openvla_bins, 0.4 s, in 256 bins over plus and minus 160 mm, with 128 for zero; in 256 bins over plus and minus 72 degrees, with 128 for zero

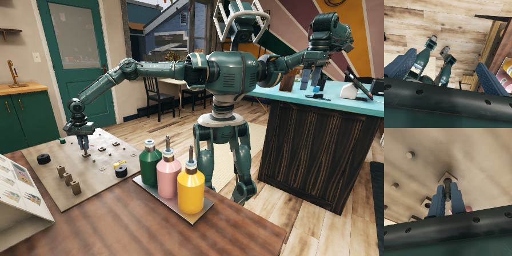R -531 94 923, -3 92 38, -98 4 -18, 12. L 450 -165 716, -1 92 38, -73 25 -63, 110. Base. Camera 1307, 2 -92 -38

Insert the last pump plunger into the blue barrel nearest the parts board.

128 124 126 128 128 128 0 128 128 128 128 128 128 255 128 128 128
